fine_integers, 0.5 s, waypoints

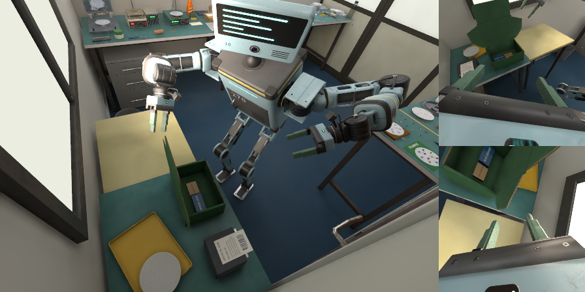R 595 -92 234, 53 35 -77, 79 13 60, 57. L 333 347 286, 60 -64 -48, -80 -54 -28, 110. Base. Camera 909 437 828, -53 -38 -75, -66 75 9
59532,-9163,23394,17026,21859,9440,5695,33263,34670,28612,21123,-13544,14337,11000,0,0,0

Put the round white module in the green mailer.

74320,-14991,10816,10312,22860,11694,5695,33290,34683,28627,21132,-13545,14328,11000,21,0,2
